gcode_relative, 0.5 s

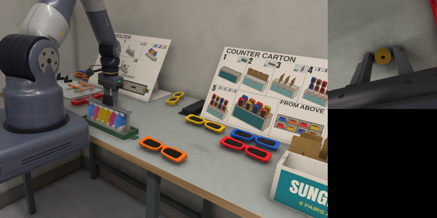R 428 125 813, 0 0 -100, 8 100 0, 40. Base. Camera -250 -661 1180, 75 56 -35, 62 -79 5

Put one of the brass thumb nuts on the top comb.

G91 G1 X0.0 Y0.0 Z0.0 A0.0 B0.0 C0.0 S0.0
